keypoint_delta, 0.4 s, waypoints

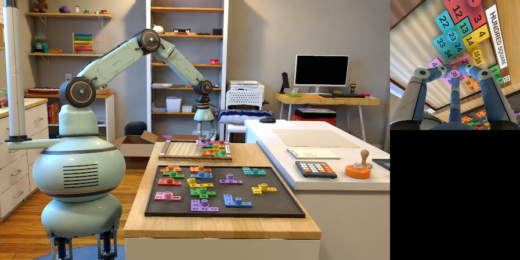R 55 411 1729, 6 100 -3, 46 -6 -89, 17, tips 0 -17 146, 13 8 147, -14 9 146. Base. Camera 1197, 0 21 98, 100 -2 0

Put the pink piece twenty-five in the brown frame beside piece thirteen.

R510513499489499489475503516t500505498i495497497m505497498
